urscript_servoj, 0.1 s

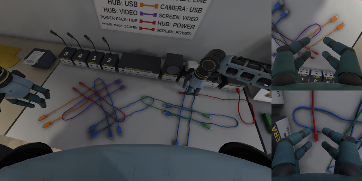R joints 79 69 -97 113 80 -76 -126, 419 -291 49, 0 0 -100, -99 15 0, 23, tips 18 -20 131, 19 19 131, -19 19 131, -19 -19 131. L joints 126 108 -113 139 -88 106 123, 289 370 191, 0 0 -100, 0 100 0, 27, tips 19 22 131, 19 -21 131, -19 -21 131, -19 21 131. Torso joints 665. Base. Head 0 60. Camera 119 0 568, 50 0 -87, 0 -100 0
servoj([1.3875, 1.2048, -1.6889, 1.9722, 1.3984, -1.3294, -2.1989]) # right
rq_move(203) # right
set_thumb([0.018, -0.020, 0.131]) # right
set_index([0.019, 0.019, 0.131]) # right
set_middle([-0.019, 0.019, 0.131]) # right
set_ring([-0.019, -0.019, 0.131]) # right
servoj([2.2014, 1.8906, -1.9686, 2.4246, -1.5411, 1.8503, 2.1463]) # left
rq_move(194) # left
set_thumb([0.019, 0.022, 0.131]) # left
set_index([0.019, -0.021, 0.131]) # left
set_middle([-0.019, -0.021, 0.131]) # left
set_ring([-0.019, 0.021, 0.131]) # left
set_torso([0.665])
set_base([0.000, 0.000, 0.0000])
set_head([-0.0009, 1.0490])

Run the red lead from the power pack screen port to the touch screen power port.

servoj([1.3409, 1.1795, -1.7130, 1.9285, 1.3533, -1.2666, -2.3137]) # right
servoj([2.2016, 1.8921, -1.9680, 2.4255, -1.5409, 1.8511, 2.1460]) # left
rq_move(193) # left
set_index([0.019, -0.022, 0.132]) # left
set_middle([-0.019, -0.022, 0.132]) # left
set_ring([-0.019, 0.022, 0.132]) # left
set_base([0.000, 0.000, 0.0002])
set_head([-0.0009, 1.0471])
